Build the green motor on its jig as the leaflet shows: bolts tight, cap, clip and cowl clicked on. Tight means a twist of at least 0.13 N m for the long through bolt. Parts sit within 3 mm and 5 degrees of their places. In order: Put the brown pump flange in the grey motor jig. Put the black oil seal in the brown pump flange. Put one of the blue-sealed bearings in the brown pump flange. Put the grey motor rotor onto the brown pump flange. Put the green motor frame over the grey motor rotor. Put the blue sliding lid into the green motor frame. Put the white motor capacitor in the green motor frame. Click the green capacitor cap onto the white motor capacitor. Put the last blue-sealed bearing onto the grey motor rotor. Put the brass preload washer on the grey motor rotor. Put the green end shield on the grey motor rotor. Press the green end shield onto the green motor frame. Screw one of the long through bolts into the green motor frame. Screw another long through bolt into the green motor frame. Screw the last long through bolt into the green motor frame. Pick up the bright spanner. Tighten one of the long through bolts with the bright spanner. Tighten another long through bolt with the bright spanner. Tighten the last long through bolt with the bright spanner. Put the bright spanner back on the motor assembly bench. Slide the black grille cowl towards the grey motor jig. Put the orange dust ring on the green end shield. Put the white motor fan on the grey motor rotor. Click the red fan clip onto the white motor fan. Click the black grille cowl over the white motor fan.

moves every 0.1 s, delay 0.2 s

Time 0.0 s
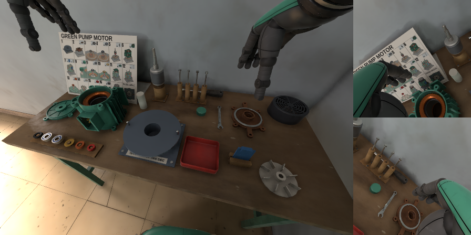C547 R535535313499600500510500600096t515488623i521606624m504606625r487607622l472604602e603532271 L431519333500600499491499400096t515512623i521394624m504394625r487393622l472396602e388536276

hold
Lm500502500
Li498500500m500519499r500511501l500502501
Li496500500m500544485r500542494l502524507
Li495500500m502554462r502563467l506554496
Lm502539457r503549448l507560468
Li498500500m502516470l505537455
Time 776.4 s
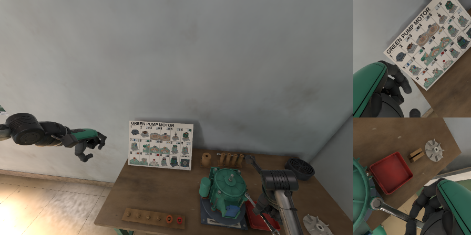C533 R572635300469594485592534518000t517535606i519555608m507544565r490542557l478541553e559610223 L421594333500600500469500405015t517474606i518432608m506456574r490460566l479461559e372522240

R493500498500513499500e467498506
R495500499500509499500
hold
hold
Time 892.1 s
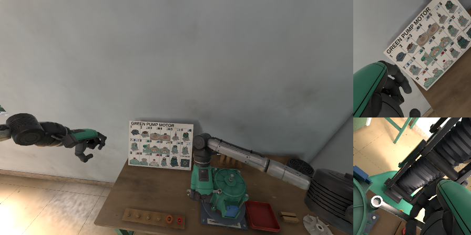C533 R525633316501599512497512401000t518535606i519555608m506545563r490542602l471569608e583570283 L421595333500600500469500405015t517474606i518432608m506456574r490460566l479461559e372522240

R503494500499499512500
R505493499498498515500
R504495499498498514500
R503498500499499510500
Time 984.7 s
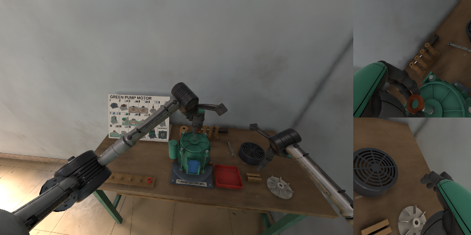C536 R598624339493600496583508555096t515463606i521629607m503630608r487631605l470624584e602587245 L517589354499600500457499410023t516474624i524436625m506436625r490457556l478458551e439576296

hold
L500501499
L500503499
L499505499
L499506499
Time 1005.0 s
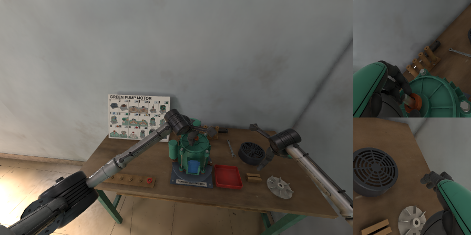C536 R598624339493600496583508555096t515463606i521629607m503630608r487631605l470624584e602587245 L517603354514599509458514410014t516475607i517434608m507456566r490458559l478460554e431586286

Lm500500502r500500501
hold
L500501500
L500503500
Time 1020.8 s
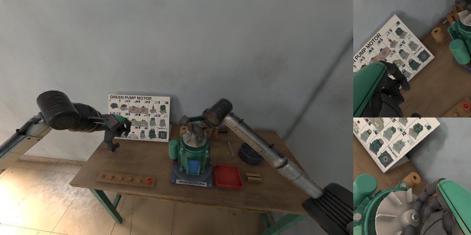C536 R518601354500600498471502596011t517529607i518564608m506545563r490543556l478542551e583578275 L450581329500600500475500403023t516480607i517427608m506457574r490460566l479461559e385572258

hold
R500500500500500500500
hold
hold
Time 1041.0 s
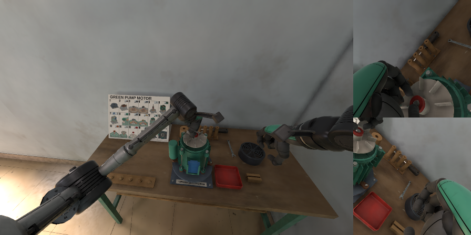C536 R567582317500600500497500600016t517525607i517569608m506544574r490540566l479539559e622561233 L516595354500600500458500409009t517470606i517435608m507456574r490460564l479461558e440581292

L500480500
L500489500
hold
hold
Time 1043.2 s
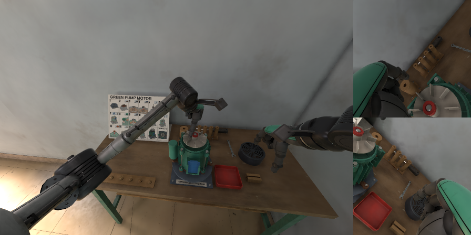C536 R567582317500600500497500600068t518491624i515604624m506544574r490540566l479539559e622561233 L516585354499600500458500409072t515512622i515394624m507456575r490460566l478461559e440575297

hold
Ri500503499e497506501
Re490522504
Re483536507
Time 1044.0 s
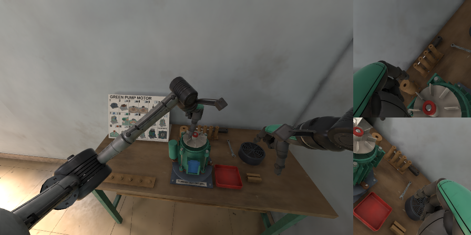C536 R567581317500600500497500600071t515488623i515604624m506544574r490540566l479539559e616573235 L516585354499600500458500409072t515512622i515394624m507456575r490460566l478461559e440575297

Re465534512
Re463531512
Re461527512
Re460523512
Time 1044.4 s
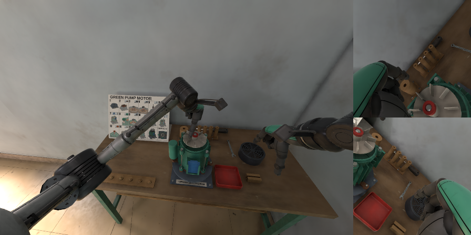C536 R567582317500600500497500600071t515488623i515604624m506544574r490540566l479539559e603588239 L516585354499600500458500409072t515512622i515394624m507456575r490460566l478461559e440575297

Re460521513
Re460518513
Re471511509
R499500500500500500500
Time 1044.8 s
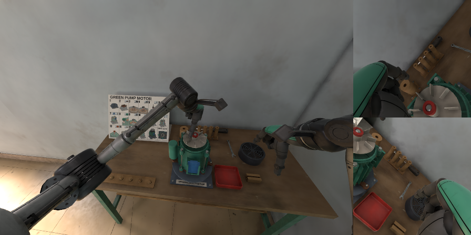C536 R567582317500600500497500600071t515488623i515604624m506544574r490540566l479539559e587598244 L516585354499600500458500409072t515512622i515394624m507456575r490460566l478461559e440575297

hold
R500500499
hold
hold
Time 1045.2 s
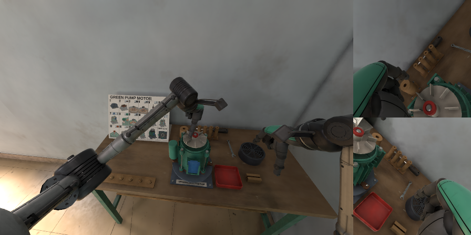C536 R567582317500600500497500600071t515488623i515604624m506544574r490540566l479539559e579601246 L516585354499600500458500409072t515512622i515394624m507456575r490460566l478461559e440575297

B501498500
B506490500
B513476500
B520463501
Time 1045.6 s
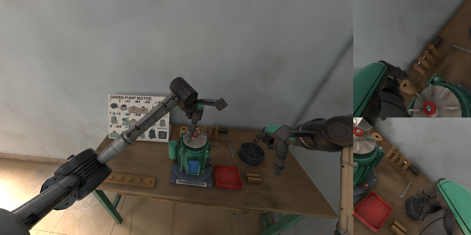C536 R567581317501600500497500600071t515488623i515604624m506544574r490540566l479539559e581601246 L516585355500600500458500409072t515512622i515394624m507456575r490460566l478461559e441575297

B525453501
B529447501
B529446501
B527451501
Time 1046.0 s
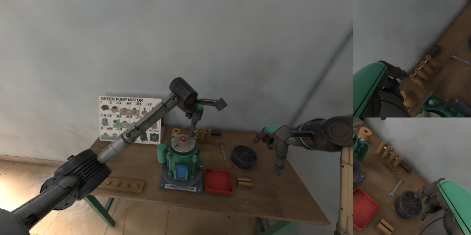C536 R567582317500600500497500600071t515488623i515604624m506544574r490540566l479539559e579601245 L516585354500600500458500409072t515512622i515394624m507456575r490460566l478461559e439575296

B522459500
B516471500
B508485500
hold
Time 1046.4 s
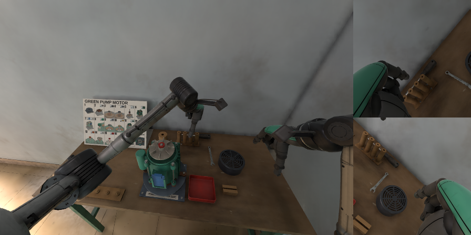C536 R567582317500600500497500600071t515488623i515604624m506544574r490540566l479539559e578601245 L516585354499600500458500409072t515512622i515394624m507456575r490460566l478461559e438575296

L495498498500500499500
hold
hold
hold
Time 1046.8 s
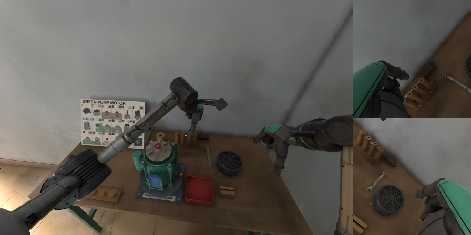C536 R567581317500600500497500600071t515488623i515604624m506544574r490540566l479539559e580601246 L516585355500600500458500409072t515512622i515394624m507456575r490460566l478461559e441575297

hold
hold
hold
hold
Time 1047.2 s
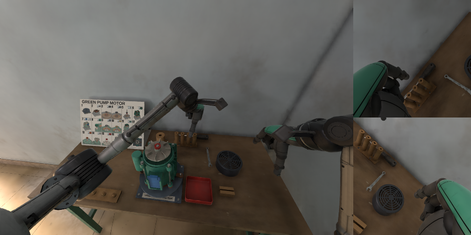C536 R567582317500600500497500600071t515488623i515604624m506544574r490540566l479539559e579601245 L516585354500600500458500409072t515512622i515394624m507456575r490460566l478461559e439575296

hold
hold
hold
hold
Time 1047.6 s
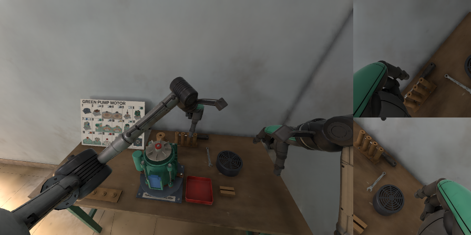C536 R567582317500600500497500600071t515488623i515604624m506544574r490540566l479539559e579601245 L516585354500600500458500409072t515512622i515394624m507456575r490460566l478461559e440575297

hold
hold
hold
hold
hold
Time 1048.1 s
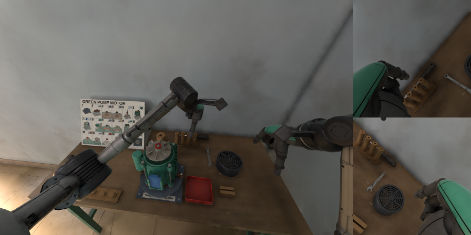C536 R567582317500600500497500600071t515488623i515604624m506544574r490540566l479539559e579601246 L516585354500600500458500409072t515512622i515394624m507456575r490460566l478461559e440575297

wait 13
R505511510500499503500t500506502i500498501e509499493 L508510500500496497500t500495502i500502501e501503498
R510523521500498506500t500514502i500493501e511499489 L516522501499492494500t500489502i500507502e501504498
R516534531499498509500t500517501i500488501e505501490 L523533501498489491500t500486502i500511502e505509494
R517537535499497510500i500488500e496502496 L526536502498487490500t500490500i500512501
R518540537500497510500t500501500i500496500 L528539501499486489500i500511500
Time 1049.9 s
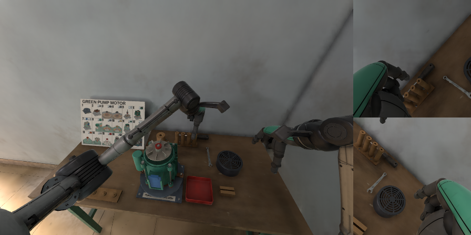C536 R569586321497600500496500600063t515494624i516600625m506544574r490540566l479539559e582600243 L520589355504600499463501407066t515507624i515397625m507456575r490460566l478461559e440576296

R518541538500497510500t500511500i500488500m500500498r500500498l500501498 L528539501499486489500i500503500
R518541538500498511500t500502500i499500500m500499500r500500501l501500500 L527539501499486489500t500498499i500503500
R518540538500498511500t500509500i500495500m500500499r500500499 L528539501499485489500t501500500i500506500m500500499
R518541538501498510500t500496500i500503500m500500501r500500501l500500501 L528540501499485488500t500499500i500500499
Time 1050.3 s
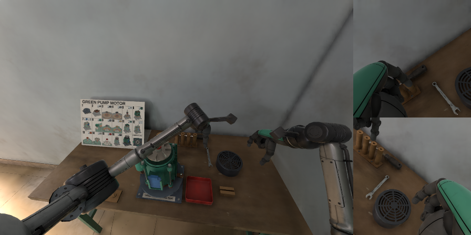C536 R575602335483598497491502600045t515506625i516588626m506544574r490540565l479539559e581601244 L531604355518598499481503402048t515496625i515411626m507456575r490460566l478461559e446582292

R518540538501497510500 L528540500499485488500t500499500i500499500e522511486
R517540537501497510500 L527539500499486489500t500493500i500504500m500500499r500499499l500500499e519504492
R516538535500498510500 L525537500499488491500t500499500i500501500m500500501r500500501l501500500e517497499
R513537527500499507500 L518534500499491493500i500499500r500500501e511494503
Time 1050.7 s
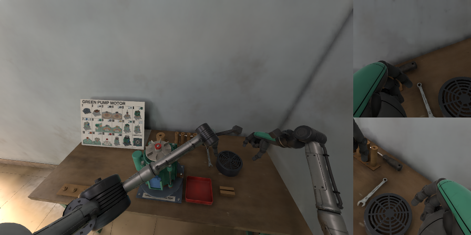C536 R582620352467594494486501599043t515507625i515587626m506543574r490540566l479539559e581596256 L544622356534594503504502400046t515495625i515412625m507456574r490460566l478461559e457588285

R509534518501500504500 L510531500500494496500l500500501e506493506
R504530509501500502500 L504526500500497498500e502493506
R501524503 L501520500e501494505
R500513501 L500511500e500496503
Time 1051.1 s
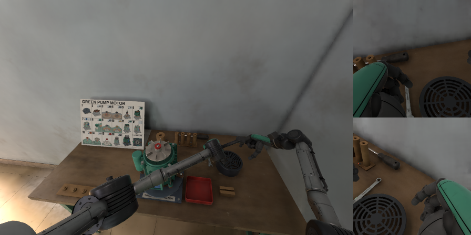C536 R586635361458591493485501599044t515506625i515587626m506544574r490540566l478539559e581590264 L550636356541591507516500401044t515494625i515413626m507456575r490460566l479461560e460585286

R500505500
R500500500
hold
hold
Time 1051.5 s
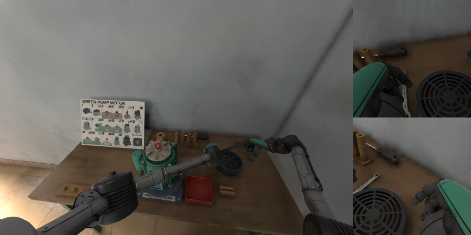C536 R586640362458590493484500599044t515506625i515587626m506543574r490540566l478539559e581589265 L551640356542591507516500401045t515494625i515412626m507456575r490460566l478461560e460584287

R501510500 L497510500e499498501
R502520501 L495520501500501500500e499497503
R502525501501500500500 L496526502e501496503
R501523501 L498524501e505496503
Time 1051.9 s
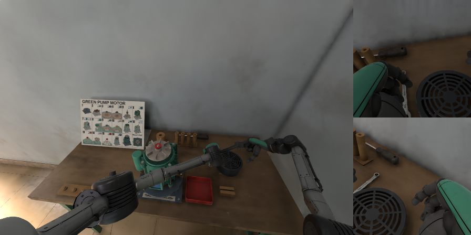C536 R586641362458591493485500599044t515506625i515587626m506543574r490540566l478539559e581589265 L550641356542591507516500401045t515494625i515412626m507456575r490460566l478461560e460584288

R501520501 L500519500e506496501
R500515500 L500515499e506497500
R500509500 L500509499
hold
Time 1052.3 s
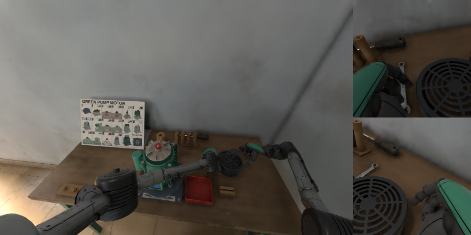C536 R587651362458591494484500599044t515506625i515587626m506543574r490540566l478539559e580587268 L549651356542591506515500401045t515494625i515412626m507456575r490460566l478461560e462582288

hold
hold
R498500499 L502499500
R496500499 L504500501e505495502
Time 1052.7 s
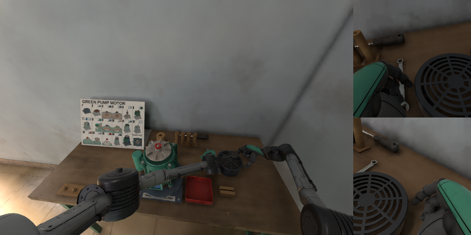C536 R587653362458591494484499599044t515506625i515587626m506543574r490540566l478539559e580586269 L549653356542591506515500401045t515494625i515412626m507456575r490460566l478461560e463582288

R494500499 L505499501e507493503
R494499499 L505499501e507494502
R495499499 L505499500e507496500
R495500499 L505500500e507498499
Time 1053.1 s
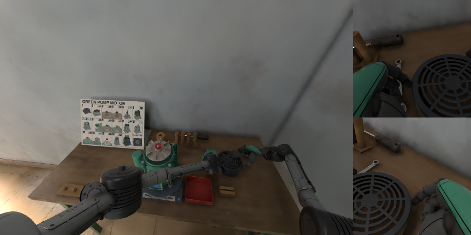C536 R585653362458591494484499599044t515506625i515587626m506543574r490540566l478539559e579588268 L551653357542591506515500401045t515494625i515412626m507456575r490460566l478461560e465580289

R495500499 L505500500e507498499
R495500499 L505500500i500501500
R495499499t501501500 L505499501t501495500i501506500m500500499r500500499l501500499
R495500499t502507500i500494500m500500499r500500499l500500499 L505499500t502490500i501510500m500500497r500500497l501500497
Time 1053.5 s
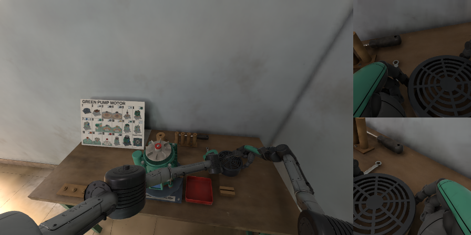C536 R584653361459591494484499599045t514506624i515588626m506543574r490540566l478539559e579589267 L552653357542591507515500401045t514495625i514412625m507456575r490460566l478461560e467579289

R495500499t504513500i501488500m500500497r500500497l501500497 L506499499t504488500i502511500
R495501499t505517499i502484499 L506499499t505491500i502508500m500500497r500500497l501500497
R495501499t506514500i502487500m500500497r500500497l501501497 Lt506494500i502506500m500500497r500500497l501500497
Rt507510500i503490500m500500497r500500497 Lt506496500i502504500m500500497r500500497
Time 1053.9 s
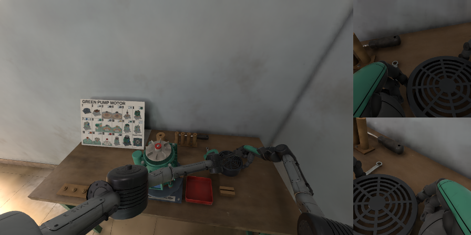C536 R583653361459591494485499599043t511507624i513587625m506544572r490540563l479539557e578590266 L553653358541591507516500401044t512494624i514413625m507456571r490460563l479461557e469578289

Rt507507500i503493500m500500497r500500497l500500498 Lt505496501i501502501m500500497l500499499
Rt506504501i502495501m500500497r500500497l500500498 Lt505497501r499499499l499499500
Rt506503501i502497501m500500497r500501498 Lt505497501i501501501m500501500r499499500
R495495500t506502501i502498501m500500499 L505494499t506496500i502503500m500500502r500499502l500500501
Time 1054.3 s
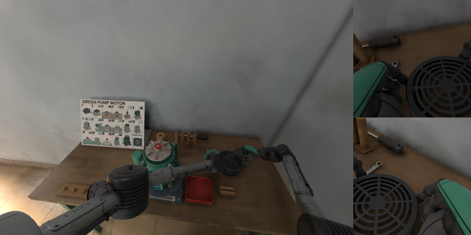C536 R583653361459591494485499599044t511507624i513588625m506544568r490540560l479540554e578590266 L553653358541591507516500401045t511495624i513413625m507456568r490460560l479460555e469578289

R495486500t506504500i502496500m500500501r500501501l500500501 L507485499t507491500i502508500m500500501r500499501
R495475499t507509500i502489500 L508473499t507488500i502511500m500499498r500499498l500499499
R495466498t508517499i503481499m500501500r500501500l500501500 L507463498t508489500m500500497l501499498e489490512
R495461498t508518499m500501498r500501498l500501498 L506457498t508493501i502507501m500500497r500500497e487483517
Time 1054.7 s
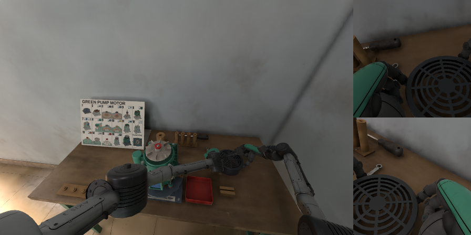C536 R583647361459591495485499599044t510507624i513588625m506544568r490541560l478540554e578591264 L554648358541591507516500401044t511494624i513413625m507456568r490459561l478460555e467578290

R494459499499499501500t508512500i504487500m500500497r500501497 L505456497t508495501i502505500m500500498r500499498l500500498e488481517
R494460499t508508501i503491501m500500497l500501498 L505457498t507496501i502503500r500499499l500500499e491483513
R494460499t508505501i503494501r499501498 L505457498t509494501i503505500m500500501r500500501l500500501e493485511
R495460499t507504501i502496501r499501499 L505456498i502505501r500500501l500500501
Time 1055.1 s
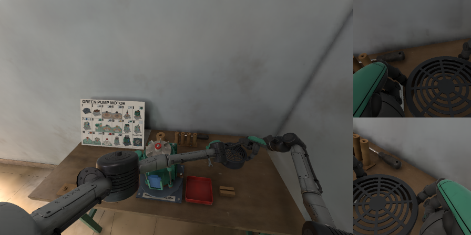C536 R583634361459591494485499599043t511508624i513587625m506544565r490542558l478541553e579592263 L554634358541591507516500401045t510495624i512413625m507456565r490458558l478459553e462573295

R495459498t508505500i502494500m500500501r500500501l501499501 L505456498t508495501i502504501
R495458499t509509500i503489500 L505456498t507496501m500500501
R495459499t509516500i504483500 L505457498t510492500i503507500
R495459499t508513500i503486500m500500499r500501499l500501499 L505457498t511488500i503511500m500500499r500500499l501500499e499482508
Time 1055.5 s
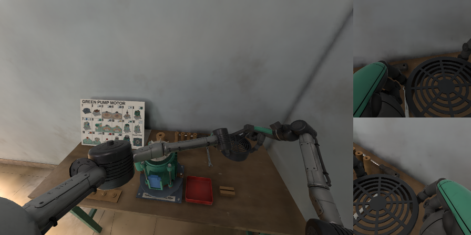C536 R583617361459591494485499599044t511507624i512588625m506544565r490542557l478541552e581591263 L554618358541591507516500401045t510494624i512413625m507456566r490458559l478459554e459567299

R495458499t508509500i502491500m500501498 L505457498m500500497r500499498
R493459498t508506500i502494500r499501498 L504456498t510490500i502509500l500499498
R492459498t508504501i503496501m501500500r499500500 L501457498t509493501i502506501m500499498r499499498
R486461497499500500500t507503501i502497501m500499502r500499501l500499501 L496459497500501499500t508495501i502504501m500499500r499500500
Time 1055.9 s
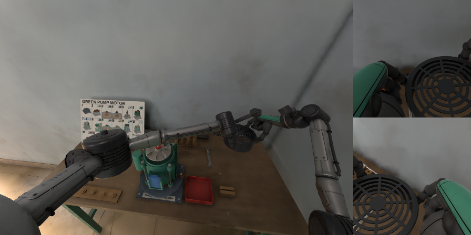C536 R583599361459591494485499599044t510507624i512588625m506545563r490543557l478542552e584586267 L554599357541591507516500401044t510494624i512413625m507456564r490457558l479459552e457560303

R479464495499501500500t507502501m500499503r500499503l501499502 L488463495500502499500t507497501i502503501m500500502r500501501l501501501e486485507
R471470492t508503500i503495500m499499504r500499503l501499503 L480468494501503499500t508495500i502505500m500501503r500501503l501501502
R464478490500502501500t509508500i503489500m500500502e485507501 L472476493501503499500t510490500i503510500m500501502r500501501
R459486489500502501500t509515500i504483500m500501500r500500499l500500499e481512498 L467484492500503499500t510488500i503512500m500500499r500500499l500499500e466504500
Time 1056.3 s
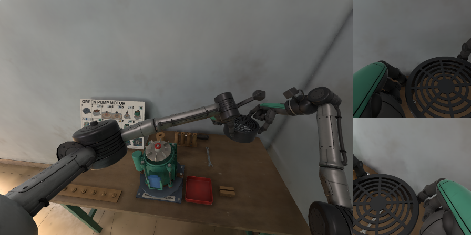C536 R579586360459591495487500599045t510507624i512589625m507544566r490542559l479541553e584584269 L550586357542591506514500401045t510494624i512412625m507455565r490458558l479459552e453556305

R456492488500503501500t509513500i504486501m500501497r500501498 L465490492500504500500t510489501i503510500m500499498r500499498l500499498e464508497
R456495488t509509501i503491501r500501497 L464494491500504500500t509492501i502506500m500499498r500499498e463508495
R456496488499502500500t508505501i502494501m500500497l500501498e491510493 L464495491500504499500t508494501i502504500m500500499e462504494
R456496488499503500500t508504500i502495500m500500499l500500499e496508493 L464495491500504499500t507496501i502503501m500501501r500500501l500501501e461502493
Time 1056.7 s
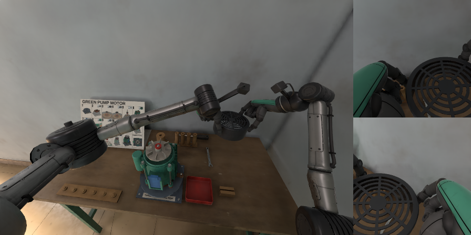C536 R565581356459591497491499600044t511508624i513588625m506545565r490542558l478541553e578588269 L536581354541591505510501401045t510494624i512414625m507455565r490458557l478458552e440556305

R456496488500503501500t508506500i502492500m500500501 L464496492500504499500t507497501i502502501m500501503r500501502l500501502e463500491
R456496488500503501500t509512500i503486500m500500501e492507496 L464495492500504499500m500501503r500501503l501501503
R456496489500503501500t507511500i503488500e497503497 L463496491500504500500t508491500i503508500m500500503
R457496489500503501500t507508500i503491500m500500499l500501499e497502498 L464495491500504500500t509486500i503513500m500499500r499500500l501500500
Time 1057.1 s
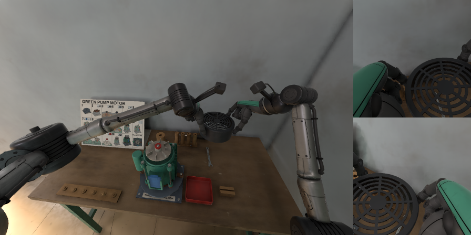C536 R547579351459591499496499600044t512507624i512588625m506545565r490543557l478541552e574592265 L518579350542591503505501400048t510496624i512411625m507456567r490458559l478459553e419557300

R457495488500502501500t506505501i502494501e498500500 L464495491500504499500m500499498r500499498l500499498
R457496488500502501500t506504501i502496501m500499500l501500501e497499502 L464496491500504499500i503513500m500500497r500499497
R457496488500503500500t505503501i502497501m500499502r500499502l501499502e492500504 L464496491500504499500m500500497l500499498
R457496488500503500500t506504500i503495500m500499503r500499503l501499503e491499506 L464496491500504500500
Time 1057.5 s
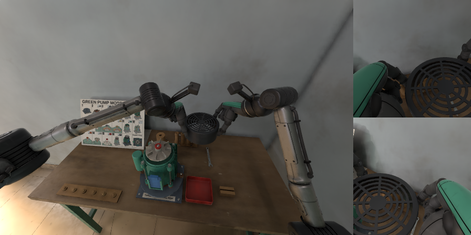C536 R531577347459591501500499600045t512507625i512588625m506545564r490543557l478542551e574592265 L502578347543590501500501400047t511495624i512412625m507456566r490458558l478459553e404556293

R456495488500503501500t506510500i503489500e494496508 L464496491t508488500i502511500m500499498r500499498
R457495488500503501500t507518499i504481500r500501500l501500500e497493510 L464495491500503499500t508490501i502509501l500500499
R457495488500503501500t507517499i503482500m500501498r500501498l500501498e497491512 L464495491499504499500t508490501i502508501
R457496488500503501500t507512500i503487500r500501497e495490514 L464496491500504499500t508491501i502507501r500500501
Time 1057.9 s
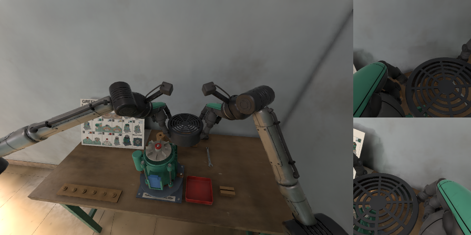C536 R516576342459591503505499600043t511508624i513588625m506544567r490542560l479541554e572591268 L487576344543590500496501400047t511496624i512412625m507455563r490457556l478458551e391552282

R457495489500503501500t507507500i503491500m500500497l500501498e495487516 L465496491500504500500t509488500i503511500r500500501
R459499489501502500500t506505500i502494500m500500498e498486515 L467501492500504500500t509487500i503512500
R464507491501502500500t506503500i502496500m500501500e496492509 L472507493t509486500i503513500r500500499
R474516493t506503501i502497501m500500502r500499501l501499502e495501501 L481516494500502499500
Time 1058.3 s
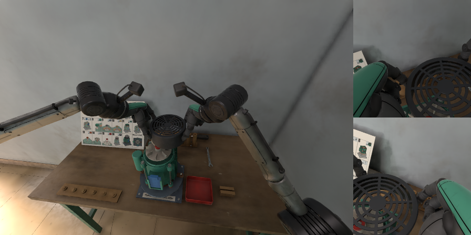C536 R502575338460591504509499600044t511507624i513588625m506544564r490543557l478542552e571588272 L473575341542591498492501400047t512496624i512412625m507455563r490457557l478458551e382548272

R486521496t505502501i502497501m500499503r500499503 L493520496t508487500i502511500
R494518498t505501501i502498501m500499504r500499504l500499503 L501518498
R497509500t506504500i503494500l500499503 L504509499t508489500i502510500
R497502500500500501500t507509500i503487500l500499501 Li502509500
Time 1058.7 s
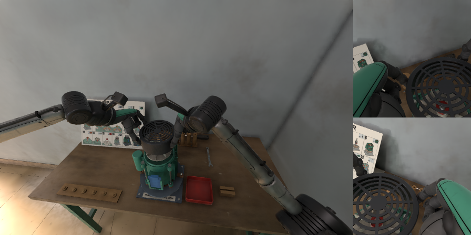C536 R494581336460592505511499599045t511507624i513589625m506544566r490542559l479541553e571587273 L466581339543590497490501401047t512496624i513412625m507455563r490457556l478458551e377544263

Rt507517499i504480499m500500499r500500499l500500499 Lt508490501i502508501
Ri503482500m500500497r500500497l501501498 Lt507492501i502507501r500500501l501500501
R496499499500499501500t507509500i503490501l501501498 L504500498t506494501i502505501m500501502r500501502l501500502
R496500502500495501500t506506501i502493501m500500497r500501497l500501498 L504501497500496499500t507489500i502509500
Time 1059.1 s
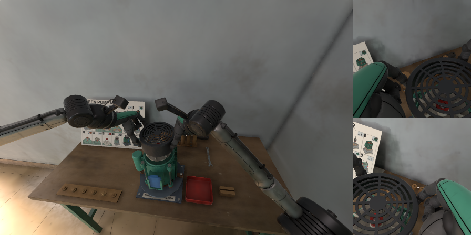C536 R494583336460591505511499599043t511508624i513587625m506544567r490541560l478540554e571588272 L466583339543590497490501401048t512496624i513411625m507455563r490457556l478458551e377544262

R496502504500491501500t506504500i502495500m500501498 L503503494499492499500t508486500i503512500m500500501
R496503507501487501500t506503500m500501500r500501500 L502504492500488499500m500500499r500499499l500500499
R495504507501485501500t507507500i503490500 L502505491500486500500
R495504507500484501500t506506501i503492501 L502505491500486500500t508488500i502511500m500500499r499499498
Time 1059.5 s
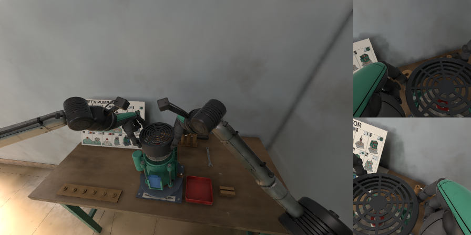C536 R494584337459591501501499600045t511507624i513589625m506545564r490542557l478541552e572587272 L465584338543590501499501400047t512495624i513412625m507455564r490458558l479458552e376544261

R494505507500485501500t506505501i503495501 L503505492500486499500t508489500i502510500
R495510506500487501500t505503501i502496501r500499501l501499501 L504511493500488499500t508490501i502508501
R495517504500490501500m500499502l501499502 L504517495500490499500t507491501i502507501
R496520501500494501500t507507500i503490500 L504520497t506493501i502506501m500500501r500501501l500500501
